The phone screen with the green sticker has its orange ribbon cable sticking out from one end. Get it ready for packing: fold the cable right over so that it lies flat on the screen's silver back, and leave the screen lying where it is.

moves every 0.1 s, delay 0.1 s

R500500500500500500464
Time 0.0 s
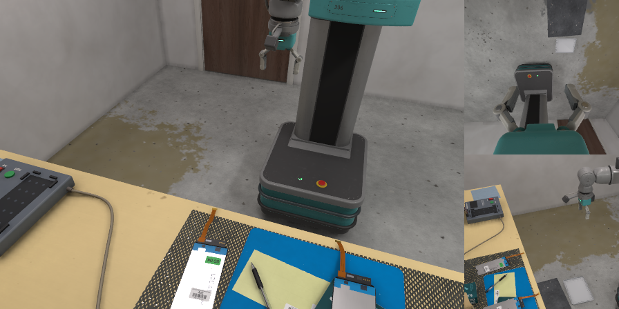C538 R530586443500600500406500533070e543537464

R496500495498500500500
R489500487496499501500
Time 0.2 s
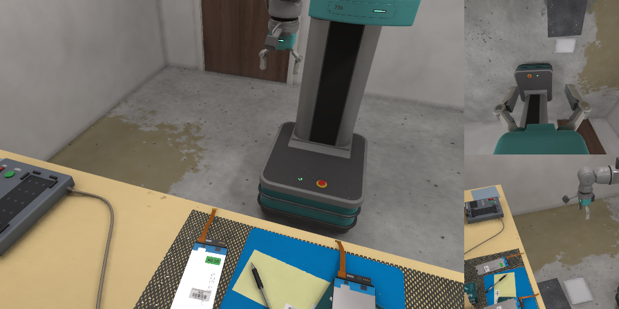C538 R529586442500600499406500533067e543537463

R480499477493498502500
R474499469491497503500
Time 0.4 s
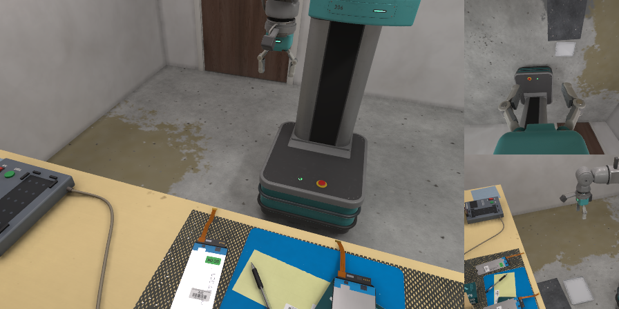C538 R525586438499600494405501531053e540537461

R471498465490497503500
R470497464489497503500
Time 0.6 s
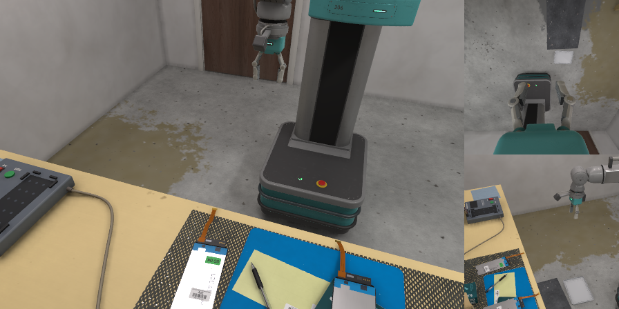C538 R520585432497599489405501530040e537537459

R470496465489497503500
R471495465489497503500
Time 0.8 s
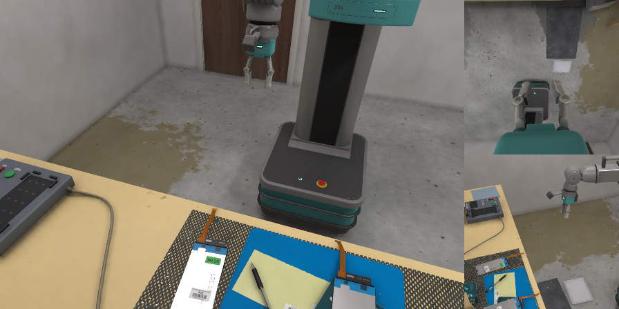C538 R514585424495598480404501528034e532537455

R472494465489497503500
R472494466489496503500
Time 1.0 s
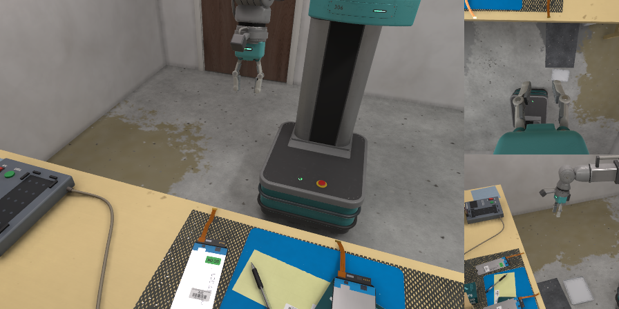C538 R507584416494596473403501525034e526537451

R474494469490497503500
R479494475491498503500
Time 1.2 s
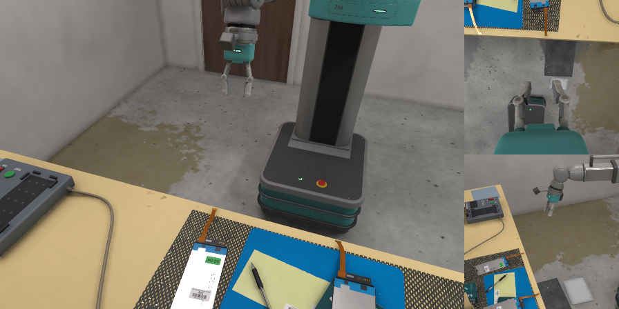C538 R500582408492593463402500522034e519537445

R488495484494499502500
hold
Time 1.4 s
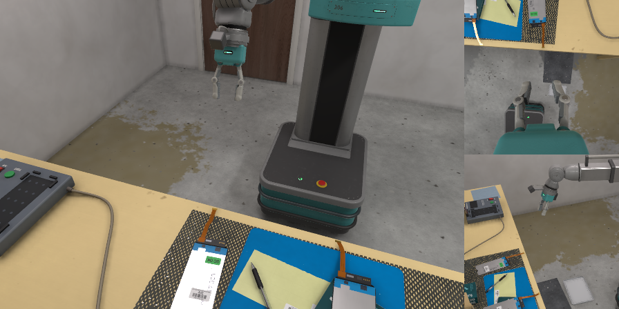C538 R497581404491591459402500521034e517537444

R500499499
hold
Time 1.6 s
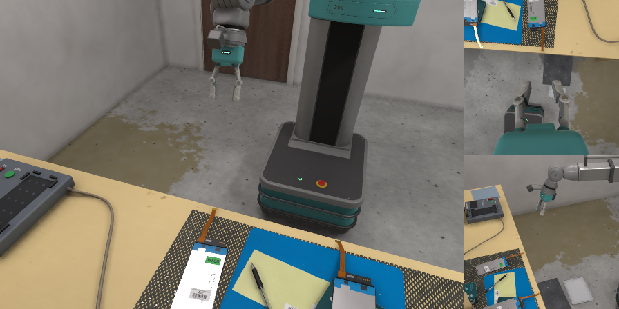C538 R496581404491591458402500521034e516537443

hold
R500501500
R500505500e500505500
R500510500e500511500
